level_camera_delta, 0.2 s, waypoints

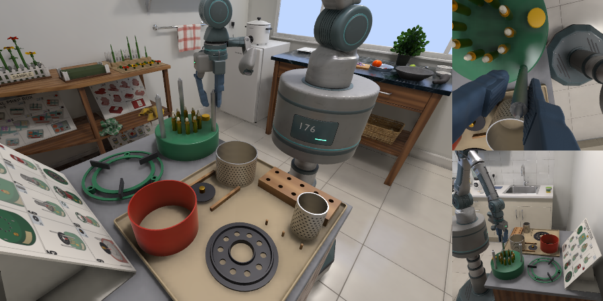R -27 281 686, 0 100 0, 95 0 32, 25. Base. Camera 454, 1 56 83, 100 -2 0

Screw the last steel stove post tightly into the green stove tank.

R499500500500494500484 B500500500
